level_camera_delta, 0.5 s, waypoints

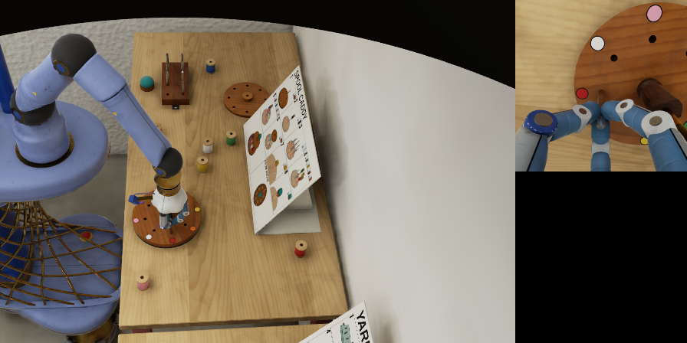R -131 1433 965, -1 100 -1, 32 1 95, 3, tips 0 -10 146, 8 4 147, -9 5 146. Base. Camera 1512, 6 78 63, 100 -7 0

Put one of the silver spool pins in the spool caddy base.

R500503500500500500502t500498500i501500500m499501500 B500500500
